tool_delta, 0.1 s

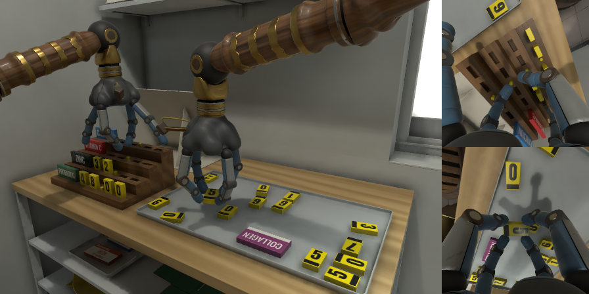R -28 296 647, -3 100 5, 83 -1 56, 42, tips 0 -31 178, 31 -1 178, -1 31 178, -32 0 178. L -281 230 847, 7 100 -2, -34 0 -94, 21, tips 0 20 178, 131 0 168, 0 -21 179, -131 0 168. Base. Camera 377, -1 28 96, 100 2 0

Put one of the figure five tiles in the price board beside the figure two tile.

R514512486498512468485t500504498i493504497m504495498r507495497 L552495489490520475499t500500501i512500492m500501500r487500490 B500500500
